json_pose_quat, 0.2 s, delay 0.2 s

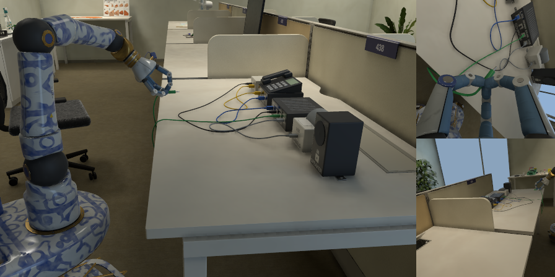R 524 40 867, 54 -45 -71, -28 -89 35, 1, tips 0 -10 133, 5 3 130, -8 6 134. Base. Camera -259 -949 1195, 65 66 -37, 71 -70 0
{"arm": {"position": [0.524, 0.040, 0.867], "rotation": [0.217, 0.921, -0.077, 0.313], "gripper": 0.001, "thumb": [0.000, -0.010, 0.133], "index": [0.005, 0.003, 0.130], "middle": [-0.008, 0.006, 0.134]}, "base": [0.000, 0.000, 0.000]}

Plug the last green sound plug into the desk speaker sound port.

{"arm": {"position": [0.520, -0.050, 0.863], "rotation": [0.219, 0.921, -0.084, 0.312], "gripper": 0.000, "thumb": [0.000, 0.001, 0.125], "index": [-0.006, -0.003, 0.122], "middle": [0.006, -0.004, 0.121]}}
